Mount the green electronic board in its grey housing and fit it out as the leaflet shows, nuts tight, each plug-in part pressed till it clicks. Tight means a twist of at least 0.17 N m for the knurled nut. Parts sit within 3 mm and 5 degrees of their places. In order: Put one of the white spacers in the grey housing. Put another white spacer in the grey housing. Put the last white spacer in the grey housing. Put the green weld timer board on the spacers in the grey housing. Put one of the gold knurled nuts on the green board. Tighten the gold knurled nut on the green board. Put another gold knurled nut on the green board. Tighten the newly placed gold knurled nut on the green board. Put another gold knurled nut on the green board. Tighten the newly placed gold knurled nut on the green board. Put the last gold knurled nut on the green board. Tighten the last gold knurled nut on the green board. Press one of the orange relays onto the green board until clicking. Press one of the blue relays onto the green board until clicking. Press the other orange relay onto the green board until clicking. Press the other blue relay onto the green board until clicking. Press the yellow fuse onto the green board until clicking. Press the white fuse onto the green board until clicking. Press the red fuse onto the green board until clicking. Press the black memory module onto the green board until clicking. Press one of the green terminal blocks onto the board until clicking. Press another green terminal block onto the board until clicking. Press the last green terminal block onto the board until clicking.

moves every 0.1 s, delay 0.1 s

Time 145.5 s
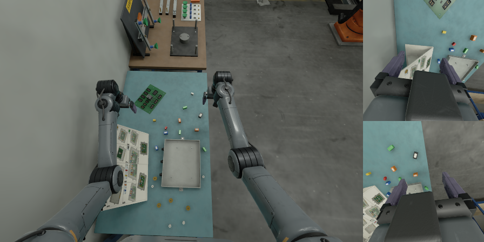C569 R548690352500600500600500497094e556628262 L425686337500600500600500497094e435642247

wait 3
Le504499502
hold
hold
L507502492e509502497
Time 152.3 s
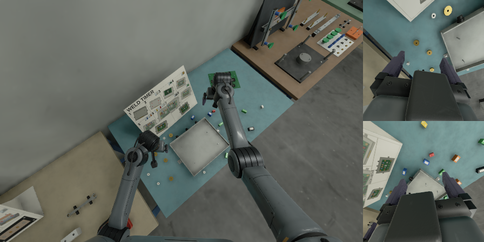C568 R543693355500600500600500497094e552628265 L465701288500600500600500497094e440651202

R500519500e500520500 L500519500e501520500
R500520500e500520500 L500519500e500520500
R500519500e500520500 L500519500e500520500
R500518500e500520500 L500519500e501520500
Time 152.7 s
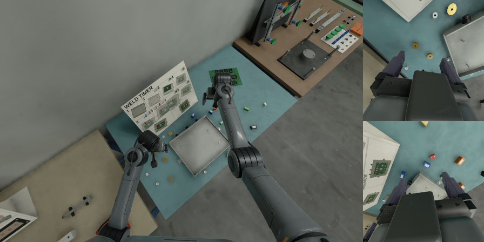C568 R549688354500600500600500496094e557623264 L470696287500600500600500496094e445646202

R500515500e500520500 L500515500e502520499
R500510500e500516499 L500509500e502515499
hold
hold
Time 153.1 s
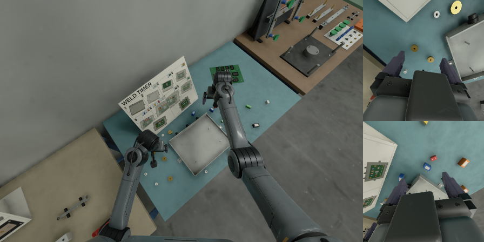C569 R545689356500600500600500496094e553627266 L467697289500600500600500496094e441650204

hold
hold
hold
L500500500500481500500
R500500500 L500500500500461500500
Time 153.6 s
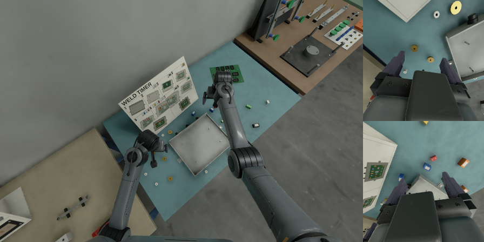C569 R546689356500600500600500496094e553627266 L467697289500600500600500496094e441650204

L500501500500455500500
L499501498500457500460
L495500491500468500460
L490500484500480500460
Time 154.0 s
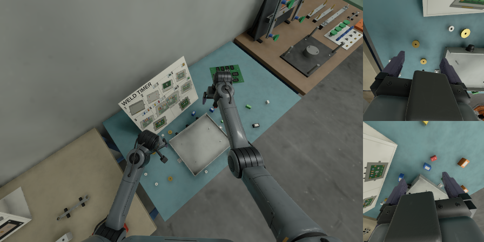C568 R546688356500600500600500496094e553627266 L466697289500600500583500556094e437650204

L486501478500484500500
L484502475500483500500
L483502474500482500460
L483502474500482500466
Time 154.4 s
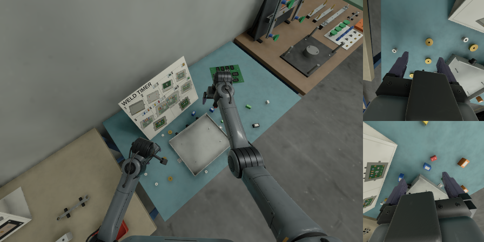C568 R546688356500600500600500496094e553627266 L461697280500600500563500578068e431648195

L483504474500482500500
L484507474500482500500
L484511474500482500500
L484514476500484500500
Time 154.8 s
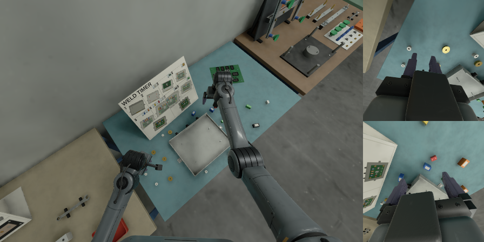C568 R546688356500600500600500496094e553627266 L453699269500600500539500592034e426644182

L489517483500488500500
L495517490500493500500
L498511496
hold
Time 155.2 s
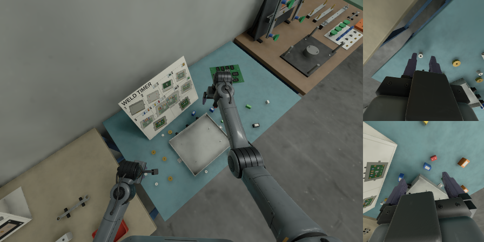C569 R546689356500600500600500496094e553627266 L448706261500600500521500598034e426640174

hold
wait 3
L500500501
hold
hold
